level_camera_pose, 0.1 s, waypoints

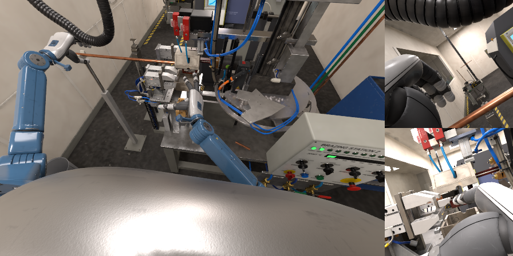R -81 574 595, -68 40 61, 45 -43 78, 136, tips 86 -28 159, 33 172 166, 6 218 145, -11 35 127, -27 41 130. L -585 462 823, 12 72 68, -12 69 -71, 57, tips 22 -27 177, 30 -104 178, 6 -105 178, -18 -106 173, -39 -109 155. Camera 1601, 0 83 56, 100 0 0
R480643399432540561545457578136t500500500i500500500m500500500r500500500l500500500 L354616456512572568488569429057t500500500i500500500m500500500r500500500l500500500

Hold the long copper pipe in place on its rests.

R480643399432541561545457579136i500500501m500499500r500498493l504500496 L354616458511571570489570430051t500499500i500500499l500501500
